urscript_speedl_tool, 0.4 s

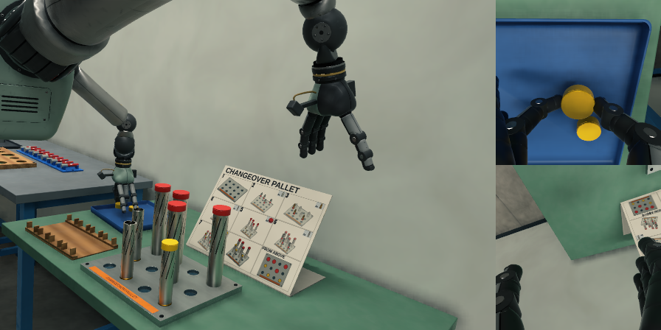R 187 98 783, 29 94 20, -56 0 83, 126, tips 0 -75 145, 23 74 147, 0 74 147, -23 74 147. L -436 477 1511, 0 100 1, -63 -1 78, 30, tips 0 24 144, 23 -90 139, 0 -23 146, -23 -88 140. Base. Camera 524, 2 18 98, 99 -12 0

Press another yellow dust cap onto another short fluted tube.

speedl(in_tool([0.000, 0.000, 0.000, 0.00, 0.00, 0.00]), a=5) # right
rq_move(0) # right
set_thumb([0.000, 0.000, 0.000]) # right
set_index([0.000, 0.000, 0.000]) # right
set_middle([0.000, 0.000, 0.000]) # right
set_ring([0.000, 0.000, 0.000]) # right
speedl(in_tool([0.085, -0.128, -0.155, 0.00, 0.00, 0.00]), a=5) # left
rq_move(225) # left
set_thumb([0.000, 0.000, 0.000]) # left
set_index([0.000, 0.014, 0.008]) # left
set_middle([0.000, 0.000, 0.000]) # left
set_ring([0.000, 0.007, 0.006]) # left
set_base([0.000, 0.000, 0.000])
